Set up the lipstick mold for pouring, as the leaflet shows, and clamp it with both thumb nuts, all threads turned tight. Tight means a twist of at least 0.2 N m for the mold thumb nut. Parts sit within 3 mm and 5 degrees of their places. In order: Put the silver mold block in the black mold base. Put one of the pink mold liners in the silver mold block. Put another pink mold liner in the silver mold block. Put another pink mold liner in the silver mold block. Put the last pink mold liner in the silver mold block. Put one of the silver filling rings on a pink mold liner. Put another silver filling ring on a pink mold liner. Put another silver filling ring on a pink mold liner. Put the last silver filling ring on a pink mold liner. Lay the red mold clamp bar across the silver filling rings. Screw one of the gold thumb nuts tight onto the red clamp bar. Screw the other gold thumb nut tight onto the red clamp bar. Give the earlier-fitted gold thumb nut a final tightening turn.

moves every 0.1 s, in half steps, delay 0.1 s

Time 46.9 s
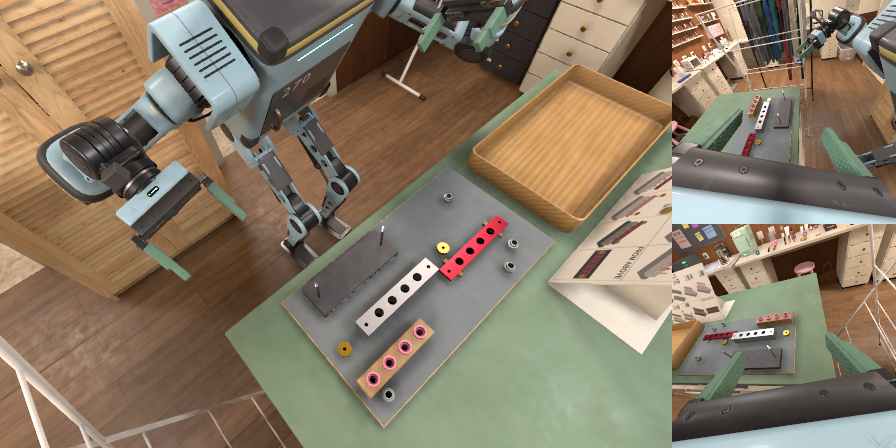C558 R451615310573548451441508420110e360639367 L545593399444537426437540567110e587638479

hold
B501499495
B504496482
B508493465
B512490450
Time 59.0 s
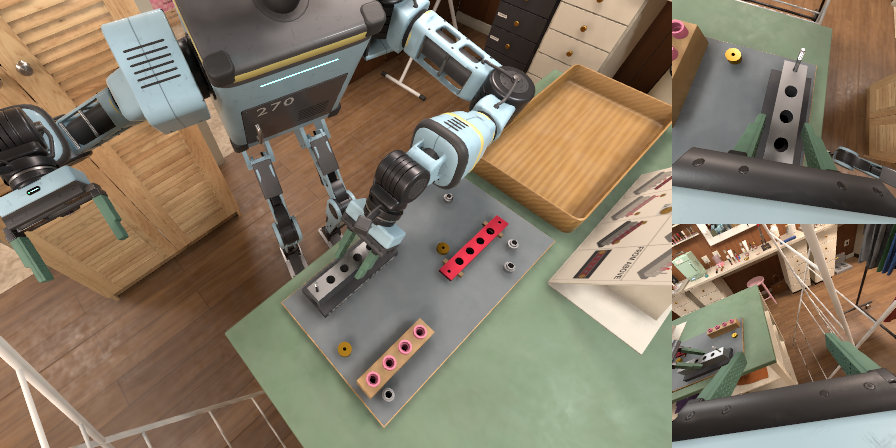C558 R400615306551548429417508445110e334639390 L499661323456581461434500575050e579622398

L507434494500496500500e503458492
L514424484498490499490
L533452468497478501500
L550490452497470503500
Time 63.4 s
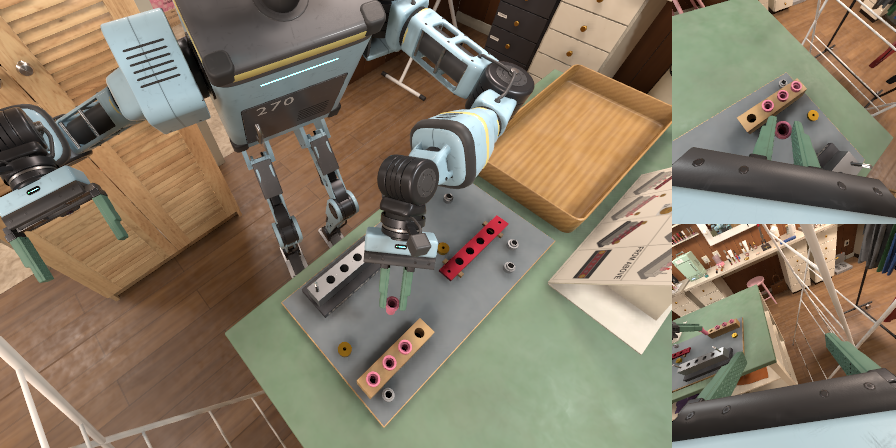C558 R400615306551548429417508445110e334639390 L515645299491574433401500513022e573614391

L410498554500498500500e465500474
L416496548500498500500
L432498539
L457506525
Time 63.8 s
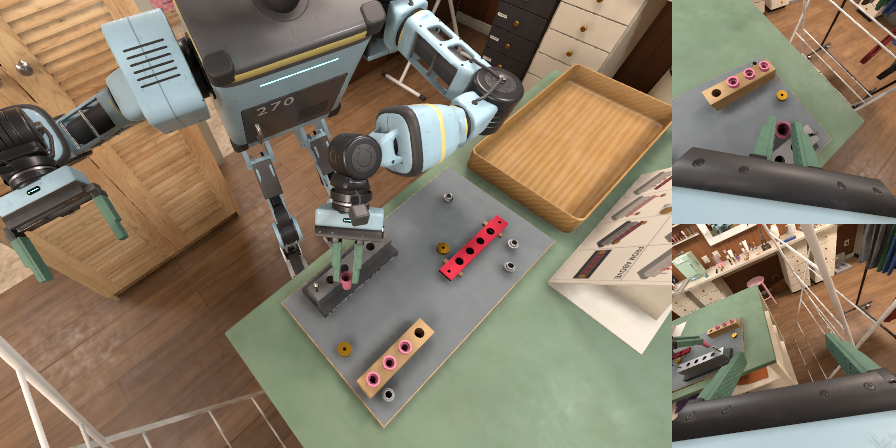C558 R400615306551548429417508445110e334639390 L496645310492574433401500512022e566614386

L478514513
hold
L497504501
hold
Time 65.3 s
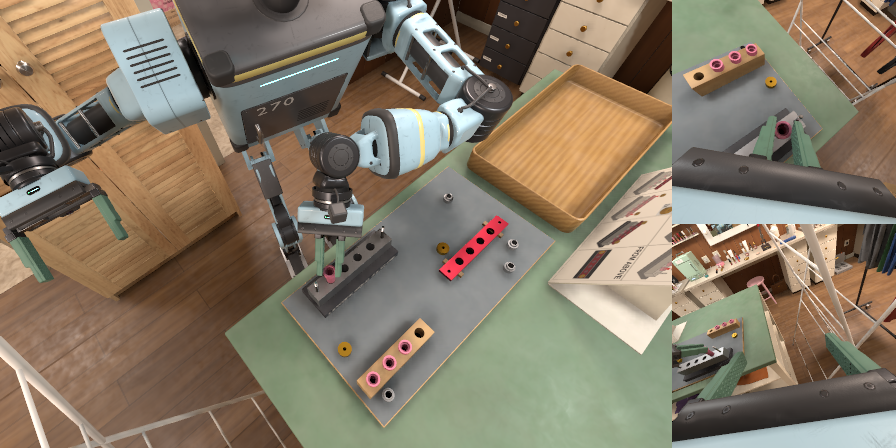C558 R400615306551548429417508445110e334639390 L490649314493576435401500511022e563616384

hold
hold
L500512500
L500524500
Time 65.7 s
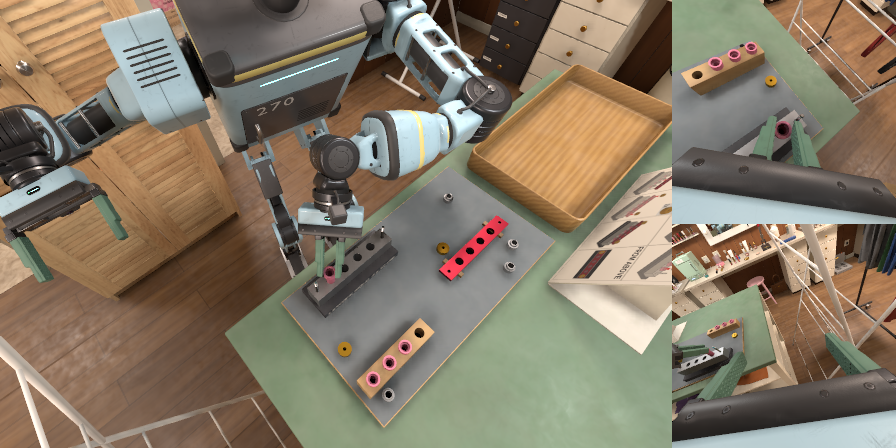C558 R400615306551548429417508445110e334639390 L490650314493576435401500511022e563617384

L500530500
L500526500
L500520500
L500512500502500501511
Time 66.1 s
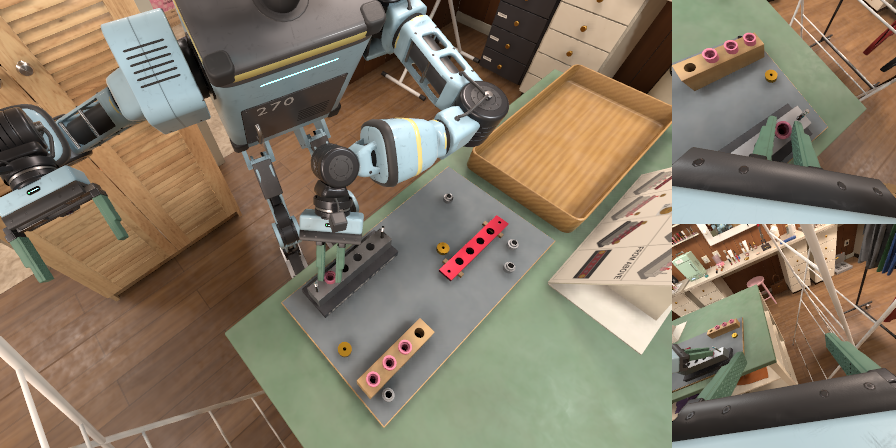C558 R400615306551548429417508445110e334639390 L490656314493576435401500511022e563620385

L500506500
hold
L500500500
L500496500
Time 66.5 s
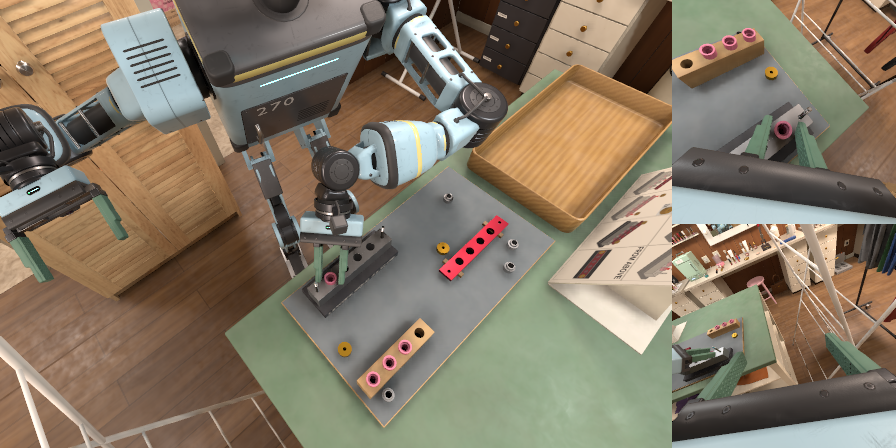C558 R400615306551548429417508445110e334639390 L490657314492576436401499511033e562621385

L503478499
L507460494498500499507
L531460475498504499500e518470504
L556474452500510500500e527474512
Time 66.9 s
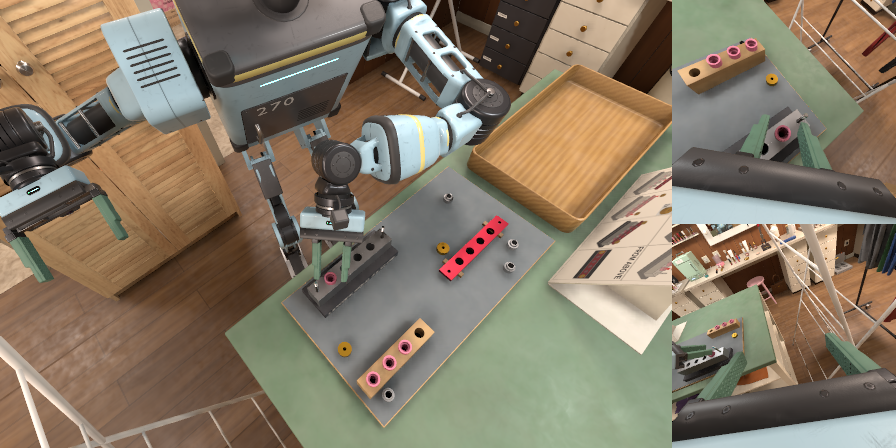C558 R400615306551548429417508445110e334639390 L491651313492576435401500511040e563619385

L577492437500512500500e533488521
L582508434497514501500e527500519
L583516432497514501500
L583518432498514499500
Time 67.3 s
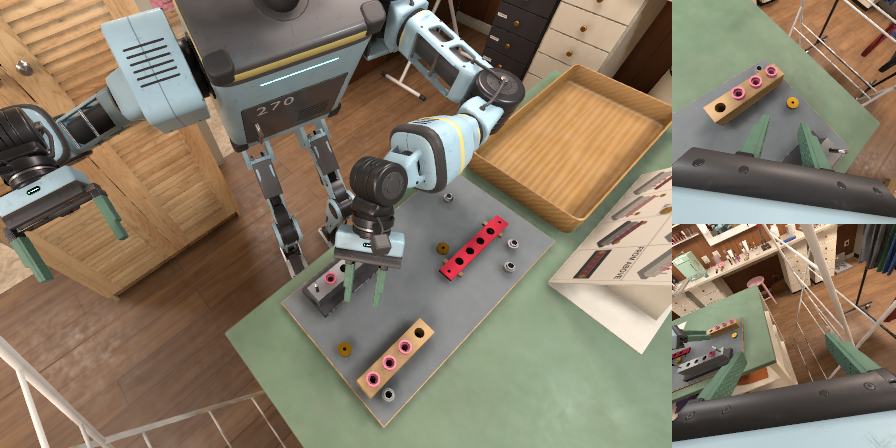C558 R400615306551548429417508445110e334639390 L507651299486575436402499520040e569616388

L574514438498514499500
L564512447497512501500
L545508464497508501500
L527506480500504500500
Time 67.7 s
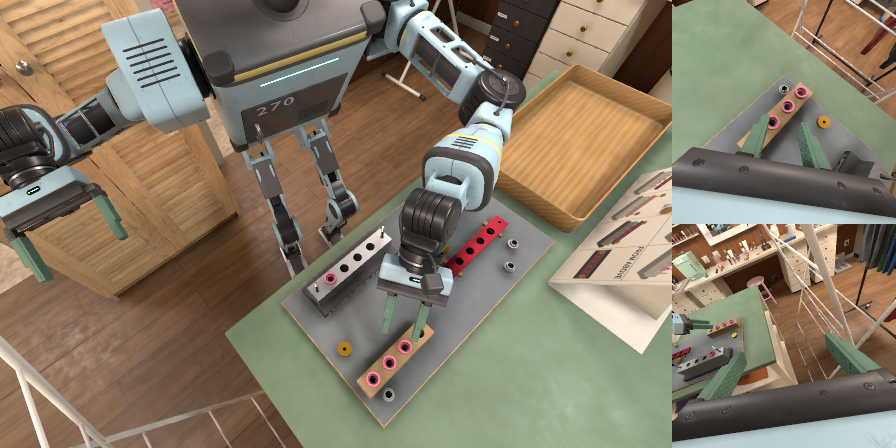C558 R400615306551548429417508445110e334639390 L522653286480574436404499530040e570617389

L510502491
hold
L500500500
hold
hold
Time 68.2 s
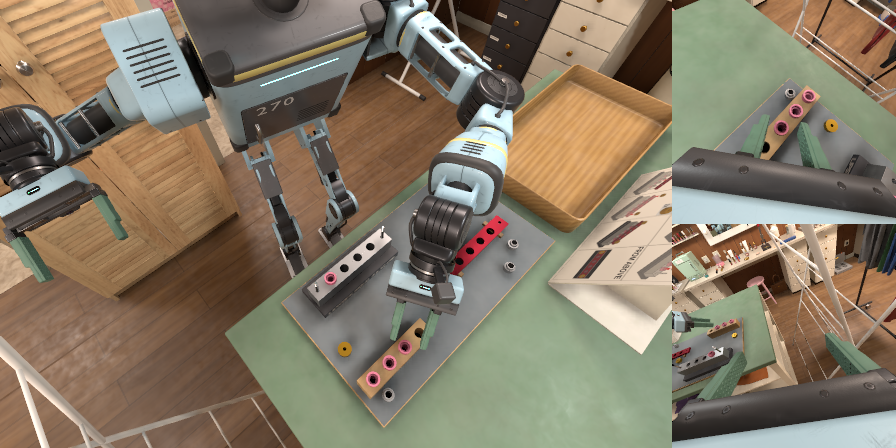C558 R400615306551548429417508445110e334639390 L524654284479574437405500531040e569617389

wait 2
L498512495
L495522490500502500500
L496530488
L497530490498500499500
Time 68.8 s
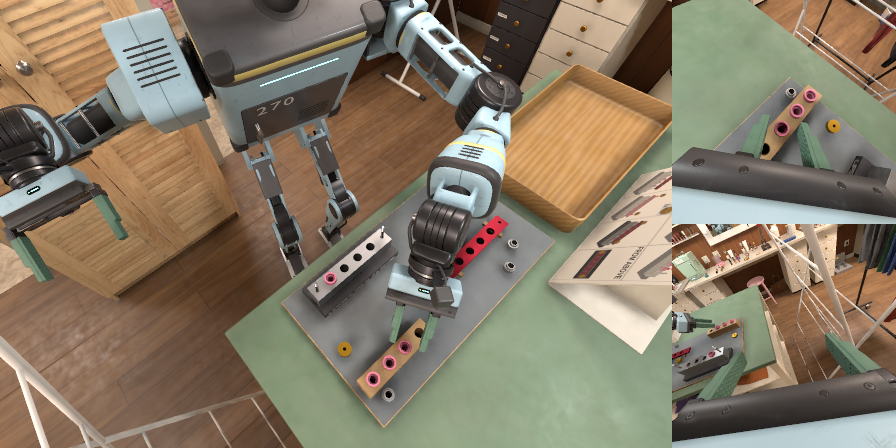C558 R400615306551548429417508445110e334639390 L524656283479575437405500531040e568618388

L498526495
L498516499
L500508500
hold
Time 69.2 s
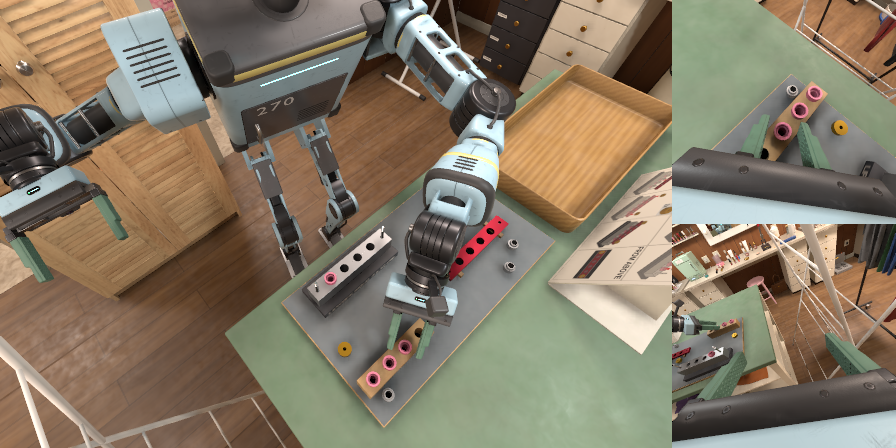C558 R400615306551548429417508445110e334639390 L523661282479574436405500531040e567621388

hold
L500500500500502500460
hold
hold
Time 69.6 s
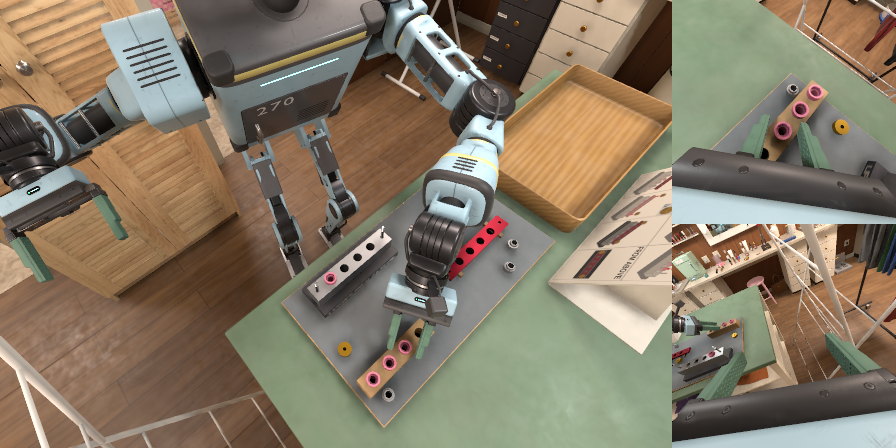C558 R400615306551548429417508445110e334639390 L523662282479574436405500532033e567621388

hold
L500496500
L500480500
L499458502
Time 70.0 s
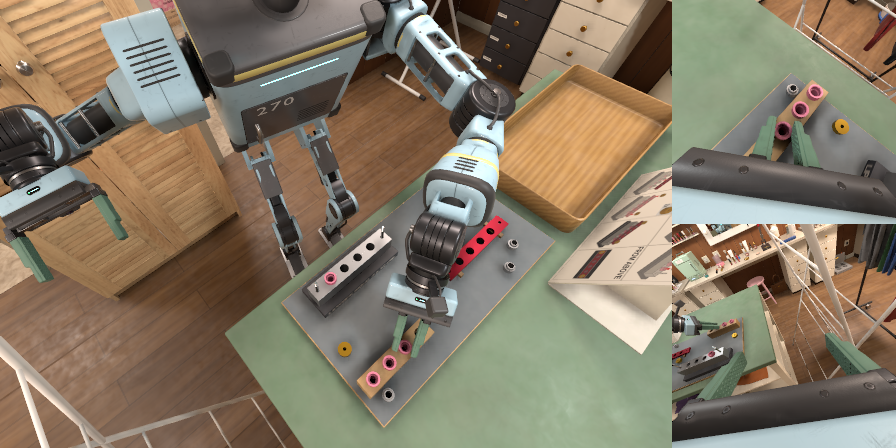C558 R400615306551548429417508445110e334639390 L523662282479574436405500532022e567621388

L492434510
L483424522
L461442547
L448474570500502500500e529486519
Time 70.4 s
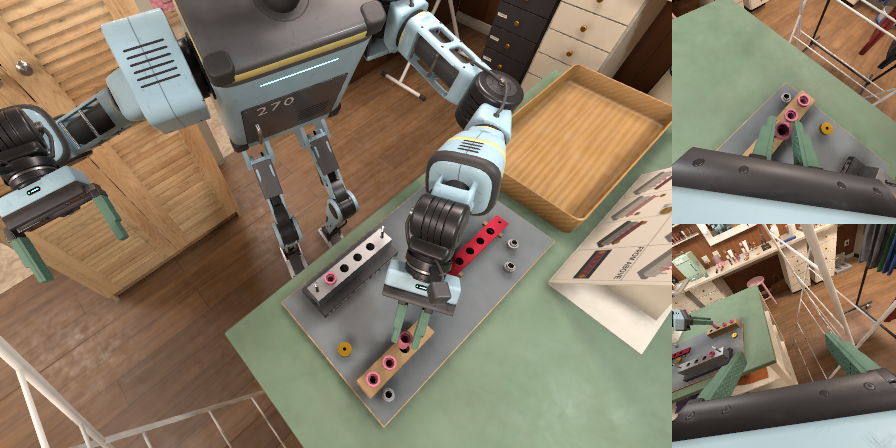C558 R400615306551548429417508445110e334639390 L522649284479574436405500532023e569615388

L440492582e528494521
L439496584502502501500e520498516
L437498583502504501500e513500511
L438498581
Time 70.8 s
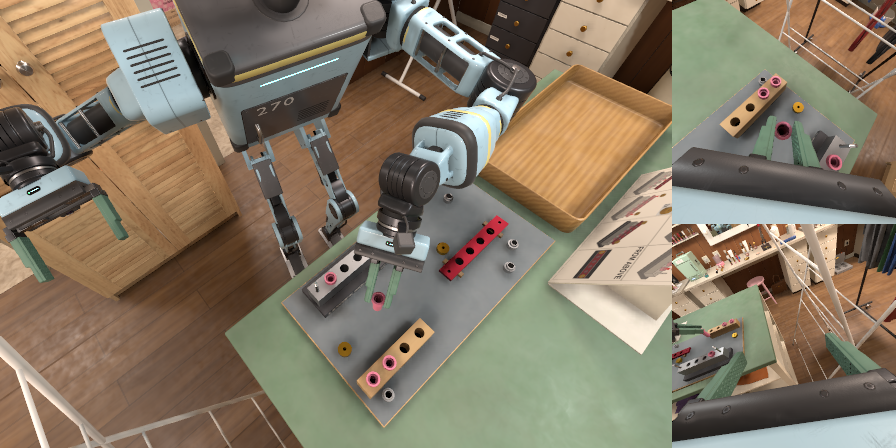C558 R400615306551548429417508445110e334639390 L510645301478574436406500533023e574613392

L445498574
L454500560500502500500
L471506538
L485512518
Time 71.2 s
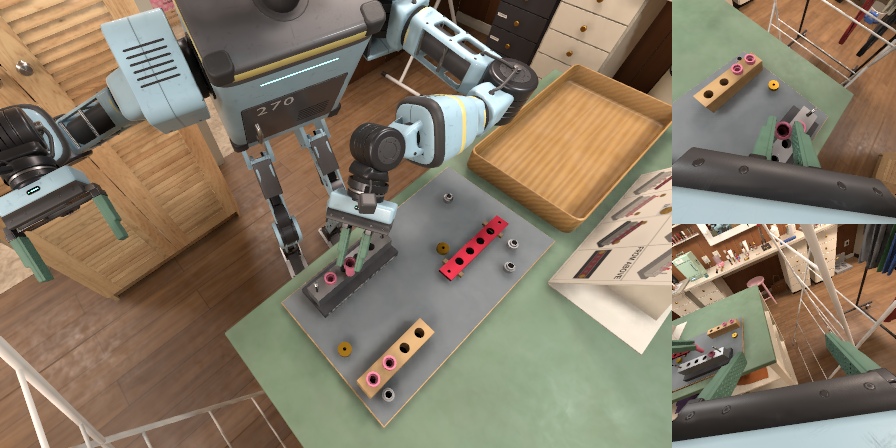C558 R400615306551548429417508445110e334639390 L498645317477574437406500534023e576614393

L493510506
L497504501
hold
hold
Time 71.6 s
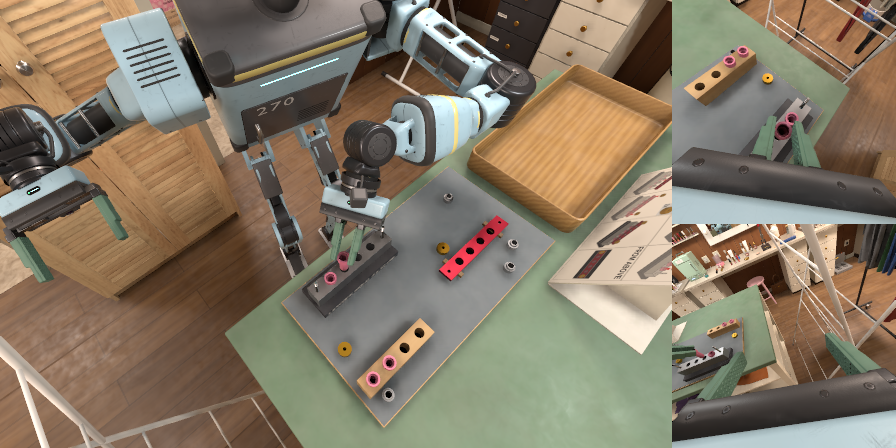C558 R400615306551548429417508445110e334639390 L496647320477574437406500535023e575616393

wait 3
L500502500503500499500
L500504500506500500500
L500504500507500498500
L502504501507500498500
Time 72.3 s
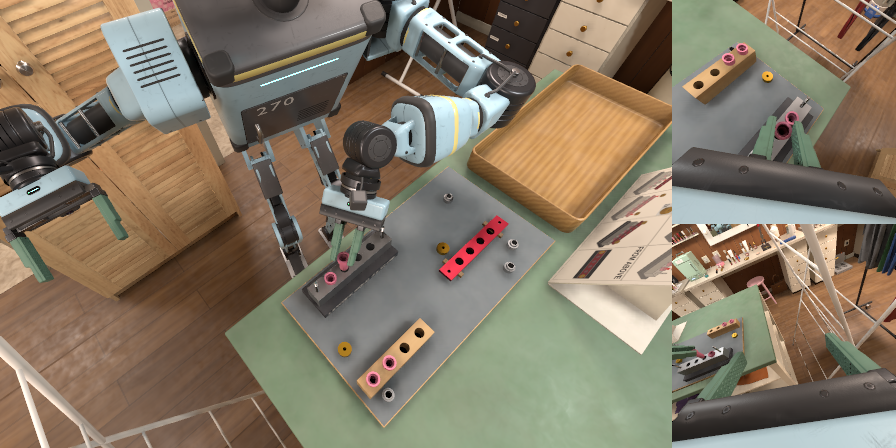C558 R400615306551548429417508445110e334639390 L496647320477576439406499535023e575615393

L500508500
L500510500
L500512500
L500512500
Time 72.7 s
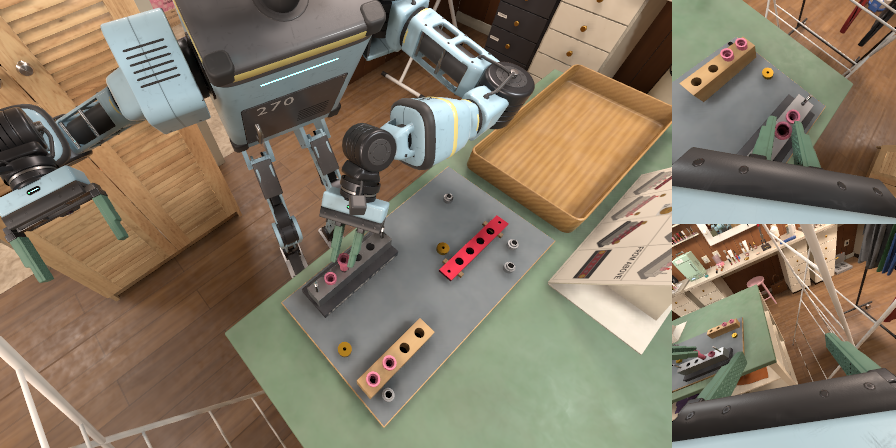C558 R400615306551548429417508445110e334639390 L496649320477577441406499535023e574615392

hold
hold
hold
L502512501
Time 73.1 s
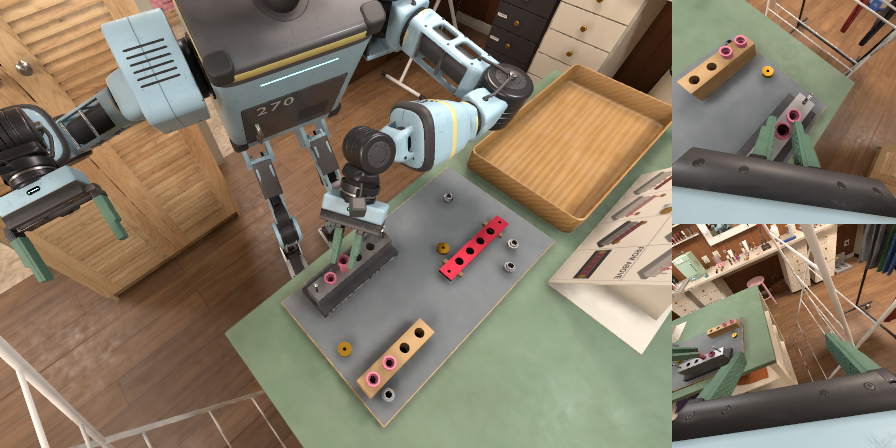C558 R400615306551548429417508445110e334639390 L496650320477577441406499535023e574616392

L502526501e501506503
L500530500
L500526500
L500520500
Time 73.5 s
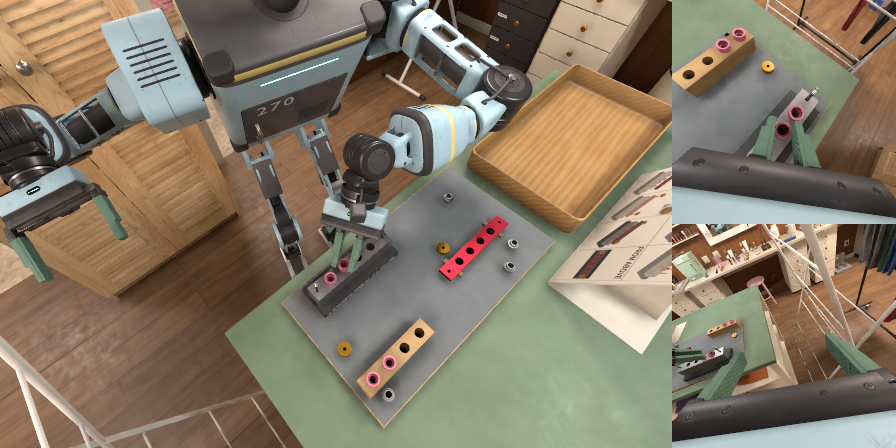C558 R400615306551548429417508445110e334639390 L496656320477577441406499535023e574619393

L500512500500500500510
hold
hold
hold
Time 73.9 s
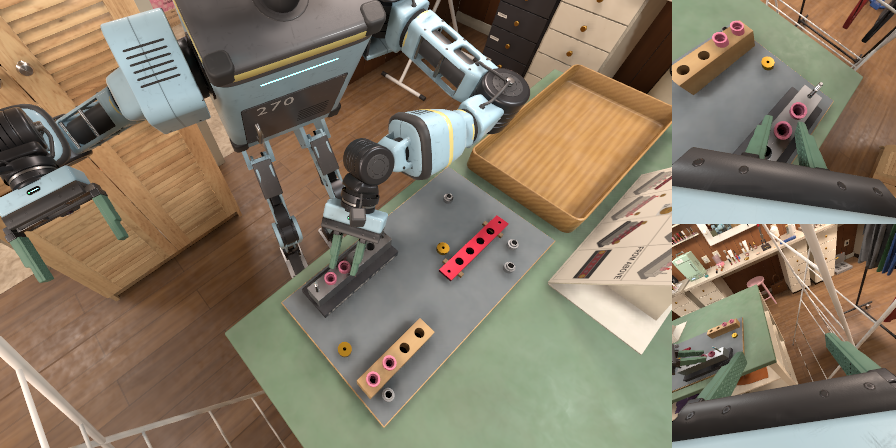C558 R400615306551548429417508445110e334639390 L496657320477577441406499535033e574620393

L500496500
L500478500
L503462492500500500507
L518460464500496500500
L534472432498490499500
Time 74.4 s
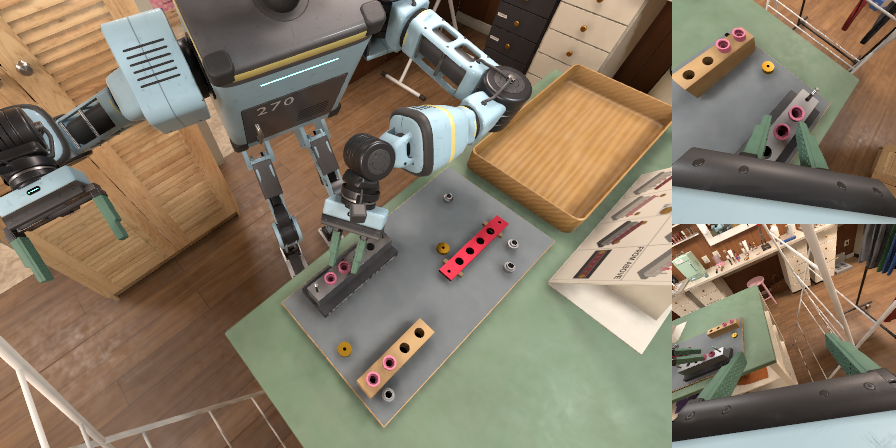C558 R400615306551548429417508445110e334639390 L497652318478577441406499535040e574616392

L543492412497486501500
L548508405497486501500e475496480
L551514402496486500500
L549514403496486500500
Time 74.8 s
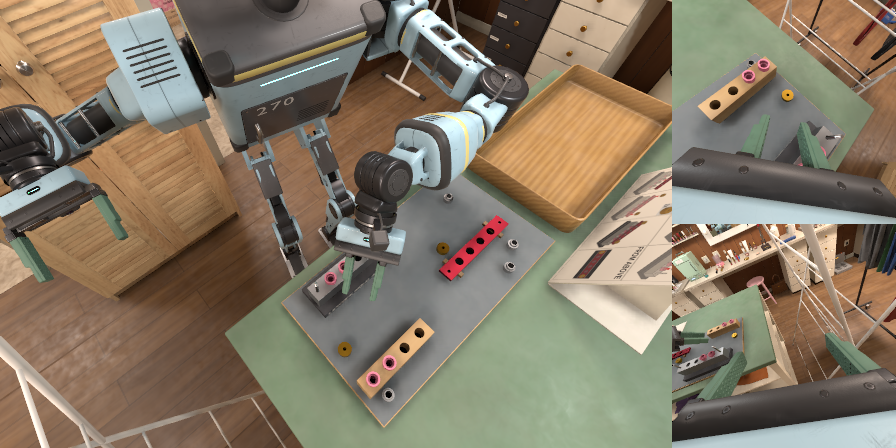C558 R400615306551548429417507445110e334639390 L506651299483576438403499525040e568615388

L543516412496486500500
L539512423496488499500
L528508447496490499500
L516504470
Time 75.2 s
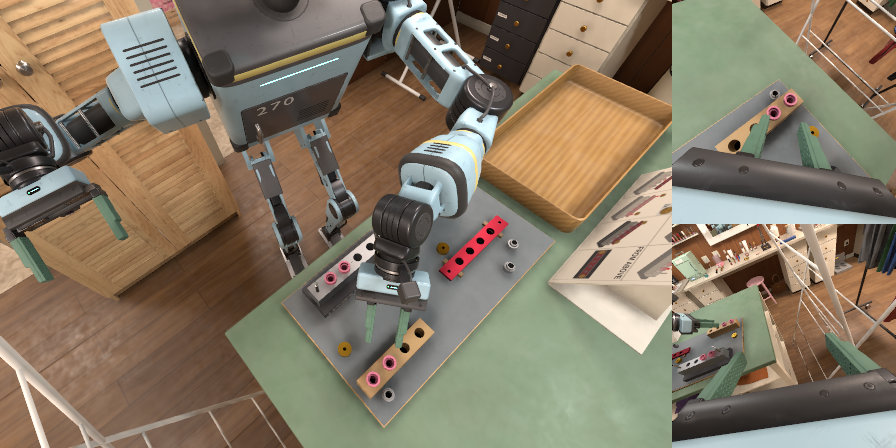C558 R400615306551548429417508445110e334639390 L515653282488575435401499517040e562616383

L507502486
hold
L500500500
hold
